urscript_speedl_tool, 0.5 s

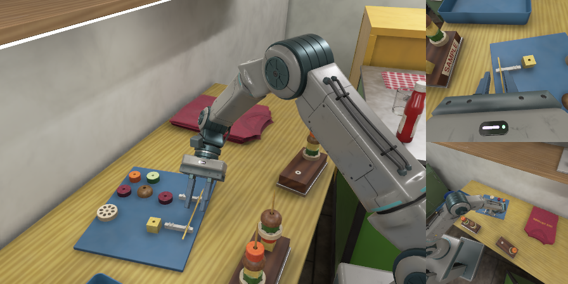R -45 586 638, -22 70 -68, -95 0 30, 30. Base. Camera 657, 0 53 85, 100 0 0

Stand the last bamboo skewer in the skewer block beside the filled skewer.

speedl(in_tool([0.007, 0.021, 0.016, 0.09, 0.02, -1.14]), a=5)
rq_move(186)
set_base([0.000, 0.000, 0.000])
